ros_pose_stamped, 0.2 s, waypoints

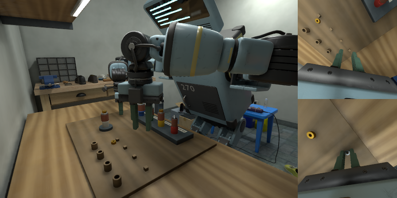R 454 -231 24, 1 -1 -100, -46 -89 1, 17. L 575 189 128, 0 0 -100, -61 79 0, 28. Base. Camera 780 526 308, -55 -80 -25, -82 57 -3
right_pose: {position: {x: 0.4543, y: -0.2315, z: 0.0238}, orientation: {x: 0.971, y: -0.238, z: 0.005, w: 0.006}}
right_gripper: {position: 0.0168}
left_pose: {position: {x: 0.5753, y: 0.1889, z: 0.1281}, orientation: {x: 0.323, y: -0.946, z: 0.001, w: 0.000}}
left_gripper: {position: 0.0276}
base: {forward: 0.0000, left: 0.0000, turn_left: 0.000}

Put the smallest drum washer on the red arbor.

right_pose: {position: {x: 0.4544, y: -0.2316, z: 0.0359}, orientation: {x: 0.971, y: -0.238, z: 0.006, w: 0.006}}
right_gripper: {position: 0.0100}
left_pose: {position: {x: 0.5752, y: 0.1890, z: 0.1276}, orientation: {x: 0.323, y: -0.946, z: 0.001, w: 0.000}}
